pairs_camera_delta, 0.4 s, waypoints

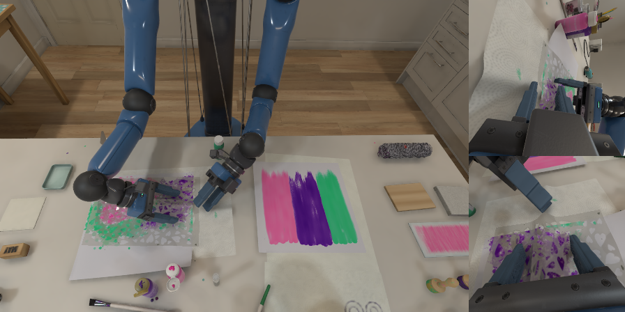R -180 149 706, 75 34 57, 8 81 -59, 76. L -91 140 697, -64 77 0, -55 -45 -70, 33. Camera 687, 4 -59 -81

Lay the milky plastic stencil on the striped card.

R: position x=+0 y=+1 z=+1 rotation rx=+0.0 ry=-0.3 rz=+0.2 grip=+18 | L: position x=-14 y=+2 z=+1 rotation rx=-0.3 ry=-1.0 rz=+1.2
